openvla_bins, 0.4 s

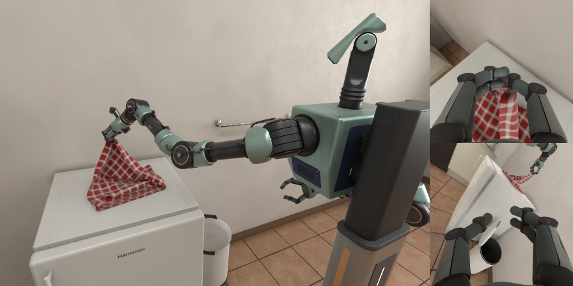R 326 225 1069, -99 12 -9, -15 -91 40, 30, tips 0 -24 145, 12 23 147, -12 23 146. L -482 -24 1049, -73 51 47, 40 -24 88, 0, tips 0 4 142, 12 4 135, -12 -2 137. Camera 1419, 4 -93 -35

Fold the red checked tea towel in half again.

128 128 128 128 128 128 62 128 128 128 128 128 128 128 128 128 119 143 126 122 122 120 1 128 128 128 128 128 128 128 128 128
